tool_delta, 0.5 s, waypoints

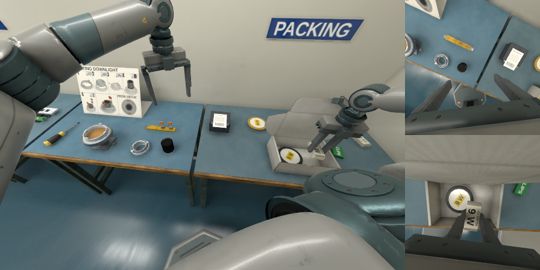R 496 489 357, 0 100 -1, 97 0 -23, 39. L -122 307 485, 0 100 0, 90 0 43, 128. Base. Camera 1410, 0 74 67, 100 0 0

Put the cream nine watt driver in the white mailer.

R503538507500500489496 L500500500 B500500500
